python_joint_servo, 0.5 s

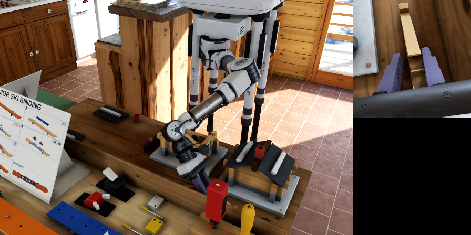R joints -46 104 113 78 111 83 -127, 869 254 20, 16 64 -75, 98 -4 18, 30. Torso joints 574. Base. Camera 1568 524 750, -75 -41 -52, -48 88 0
arm.servo_j([-0.804, 1.815, 1.974, 1.365, 1.944, 1.457, -2.216])
arm.gripper.move(0.030)
torso.move(0.574)
base.move(0.000, 0.000, 0.000)

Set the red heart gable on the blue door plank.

arm.servo_j([-0.803, 1.810, 1.977, 1.364, 1.948, 1.454, -2.218])
arm.gripper.move(0.000)
